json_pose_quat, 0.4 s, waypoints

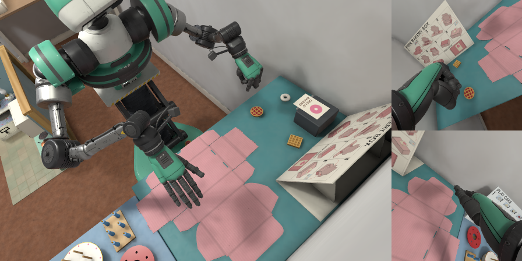R 593 -95 964, 0 0 -100, 100 0 0, 24, tips 60 100 78, 24 133 108, 4 145 111, -17 137 105, -39 118 91. L 446 328 915, 0 0 -100, -100 0 0, 0, tips 21 -44 81, 17 -48 124, 6 -44 74, -10 -40 66, -22 -38 59. Camera 921 -145 1633, -53 23 -82, 60 78 -17
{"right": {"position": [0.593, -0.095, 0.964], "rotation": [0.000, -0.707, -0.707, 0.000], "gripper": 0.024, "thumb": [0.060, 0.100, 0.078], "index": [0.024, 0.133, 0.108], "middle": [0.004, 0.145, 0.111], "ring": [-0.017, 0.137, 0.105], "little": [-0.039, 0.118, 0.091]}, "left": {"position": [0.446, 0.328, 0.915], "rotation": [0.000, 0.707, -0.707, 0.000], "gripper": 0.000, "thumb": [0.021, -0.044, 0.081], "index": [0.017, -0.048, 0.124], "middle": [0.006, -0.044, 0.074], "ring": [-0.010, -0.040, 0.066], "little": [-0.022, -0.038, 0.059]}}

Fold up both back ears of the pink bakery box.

{"right": {"gripper": 0.000, "thumb": [0.022, 0.045, 0.080], "index": [0.016, 0.053, 0.126], "middle": [0.006, 0.043, 0.078], "ring": [-0.010, 0.040, 0.071], "little": [-0.022, 0.038, 0.061]}, "left": {"thumb": [0.021, -0.044, 0.080], "index": [0.017, -0.048, 0.125], "middle": [0.006, -0.044, 0.075], "ring": [-0.010, -0.040, 0.067]}}
